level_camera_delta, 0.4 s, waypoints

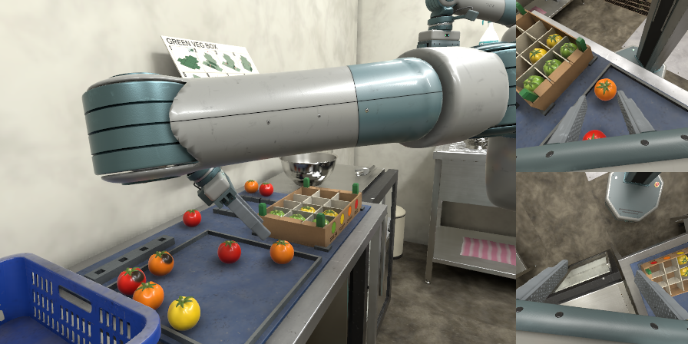R 547 25 1043, 0 100 0, -89 0 -45, 128. L -10 304 694, 60 78 14, 21 1 -98, 58. Base. Camera 405, -1 24 97, 100 5 0

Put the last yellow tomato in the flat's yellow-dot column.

R500500500500500500500 L405507356498500510500 B500500500
